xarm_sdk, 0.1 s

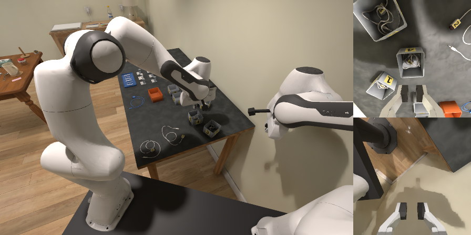R 420 -280 200, 0 0 -100, 99 -12 0, 17. L 561 57 131, 0 0 -100, -51 86 0, 13. Camera -86 19 714, 66 16 -73, 24 -97 0
right.set_servo_cartesian([420.2, -279.8, 199.8, 180.0, -0.2, 82.9])
right.set_gripper_position(181)
left.set_servo_cartesian([561.4, 56.7, 130.8, -180.0, 0.0, -149.2])
left.set_gripper_position(134)

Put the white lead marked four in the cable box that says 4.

right.set_servo_cartesian([419.9, -279.7, 200.0, 180.0, -0.1, 82.9])
right.set_gripper_position(606)
left.set_servo_cartesian([550.6, 75.7, 145.8, -180.0, 0.0, -151.2])
left.set_gripper_position(559)
